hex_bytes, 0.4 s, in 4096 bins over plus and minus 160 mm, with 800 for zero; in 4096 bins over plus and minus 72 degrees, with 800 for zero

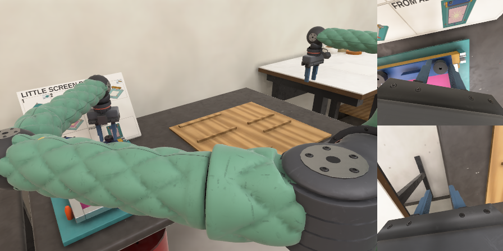R 597 435 1343, 0 100 0, -85 0 -53, 44. L -343 503 937, 0 100 -1, 99 0 13, 42. Base. Camera 1322, -2 45 89, 100 5 0

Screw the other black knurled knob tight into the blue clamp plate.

8008008008008008009A47FF80A8087FE7FC5A49F4800800800
